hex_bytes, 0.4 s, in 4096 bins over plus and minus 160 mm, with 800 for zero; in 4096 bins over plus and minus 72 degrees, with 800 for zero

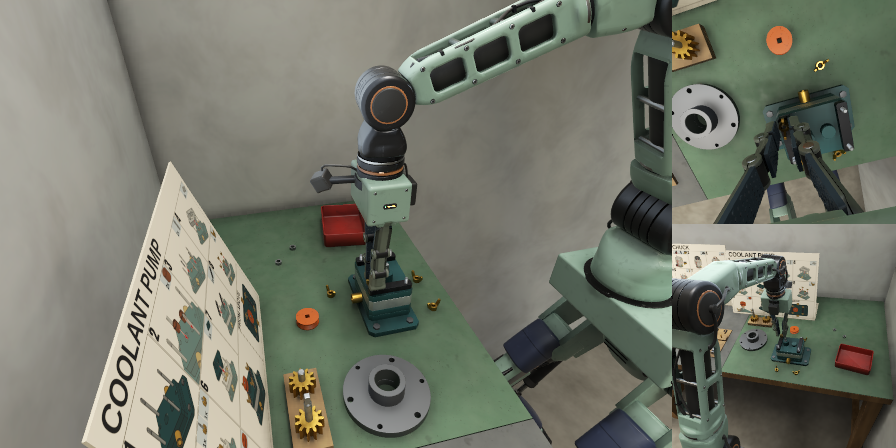R 55 414 496, 0 100 0, -21 0 98, 15. Base. Camera 522, -1 54 84, 100 2 0

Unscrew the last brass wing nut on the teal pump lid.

8028017BB800800800E9B800800800
